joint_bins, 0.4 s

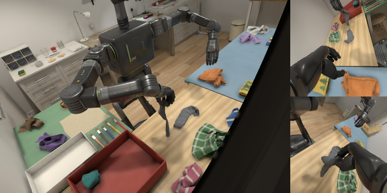R joints 87 52 -88 106 118 -68 -56, 382 -137 1031, 0 0 -100, -25 97 0, 3, tips 15 41 122, 21 59 125, 4 59 125, -13 54 122, -28 57 109. L joints 103 97 -110 113 120 -57 -58, 331 374 1003, 4 -7 -100, -47 88 -8, 44, tips 15 -17 124, 21 -76 126, 4 -77 125, -13 -77 122, -28 -79 109. Torso joints 356. Base. Camera 843 -561 1619, -63 44 -64, 68 72 -17

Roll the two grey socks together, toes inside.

120 110 120 124 117 143 132 0 128 128 128 128 128 128 128 128 128 128 128 128 128 128 128 127 127 127 127 128 130 127 118 128 128 128 128 128 128 128 128 128 128 128 128 128 128 128 130 128 128 128
